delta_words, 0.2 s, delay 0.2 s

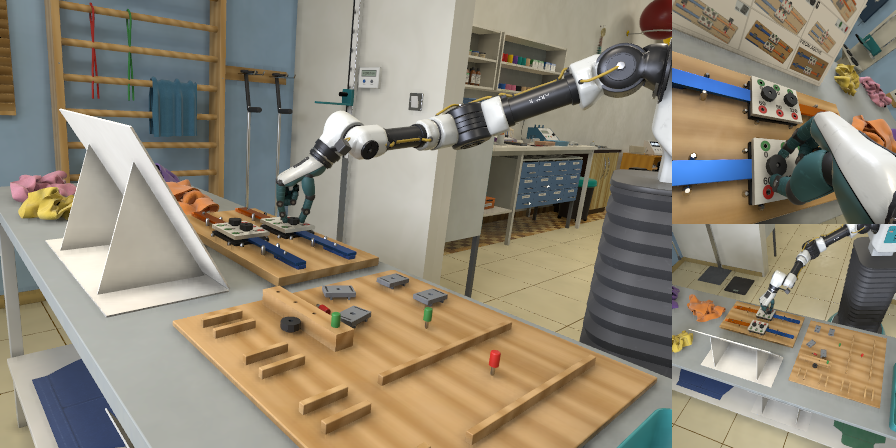R -78 255 1067, 0 100 0, -99 0 -16, 11, tips 13 28 125, 16 64 126, 7 44 69, -10 42 62, -22 41 56. Base. Camera 315, 2 24 97, 100 -7 0

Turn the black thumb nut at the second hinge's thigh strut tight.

R near 1 tipaway 0 open 5t492497499i509503499m500500499r500500500l501500499 B500500500
